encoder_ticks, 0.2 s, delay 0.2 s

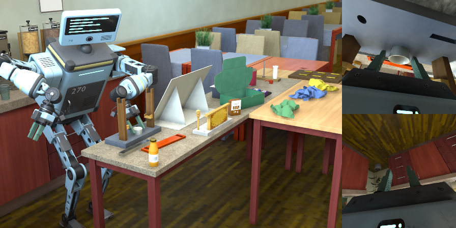R joints -3 118 19 115 74 -86 134, 444 -531 107, 0 -60 -80, 100 0 1, 39. L joints 117 2 -96 83 -129 85 -85, 604 -42 47, 56 10 -82, -18 98 0, 69. Torso joints 317. Base. Camera 2166 -1409 791, -66 68 -31, 72 69 -1
2008,3396,2261,3353,2888,1070,3571,39,3383,2072,960,2987,575,3018,1077,69,317,0,0,2048

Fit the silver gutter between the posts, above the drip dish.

2009,3396,2261,3354,2888,1070,3571,39,3398,2077,971,3021,589,3045,1091,69,317,0,0,2048
